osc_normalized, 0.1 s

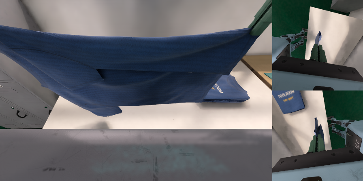R 354 -279 1330, 0 0 -100, -100 1 0, 4. L 353 355 1329, -1 -1 -100, 100 -1 -1, 4. Base. Head 0 52. Camera 90 0 1433, 62 0 -79, 0 -100 0

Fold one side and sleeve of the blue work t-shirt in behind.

[0.045, 0.002, -0.045, 0.000, 0.000, 0.000, 0.96, 0.048, 0.000, -0.045, 0.001, -0.015, 0.001, 1.00, 0.000, 0.000, 0.000, 0.000, 0.000]
